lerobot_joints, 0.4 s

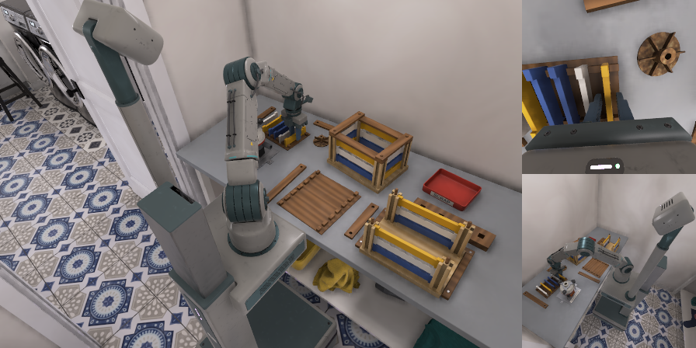R joints -43 49 -26 89 27 47 12, 577 248 29, 0 0 -100, -10 -100 0, 26. Torso joints 543. Base. Camera -327 -549 975, 47 55 -69, 67 -73 -13
{"j1.pos": -42.7, "j2.pos": 49.4, "j3.pos": -25.8, "j4.pos": 89.3, "j5.pos": 26.7, "j6.pos": 47.3, "j7.pos": 12.1, "grip.pos": 24, "t1.pos": 542.7, "forward.pos": 0.0, "left.pos": 0.0, "turn_left.pos": 0.0}

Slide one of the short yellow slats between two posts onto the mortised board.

{"j1.pos": -42.7, "j2.pos": 49.5, "j3.pos": -25.8, "j4.pos": 89.2, "j5.pos": 26.7, "j6.pos": 47.3, "j7.pos": 12.1, "grip.pos": 0, "t1.pos": 542.7, "forward.pos": -0.2, "left.pos": 0.0, "turn_left.pos": 0.0}
